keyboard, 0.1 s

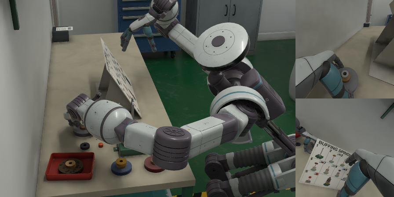R -39 674 1766, 0 100 0, -100 0 9, 119, tips 21 -14 152, 30 130 154, 6 130 154. L -284 939 1487, 25 90 35, 81 0 -58, 61, tips 21 -2 153, 21 -112 155, 9 -54 87. Camera 961, 0 47 88, 100 0 0

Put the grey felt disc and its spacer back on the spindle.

L> x15 middle 0 0 -2
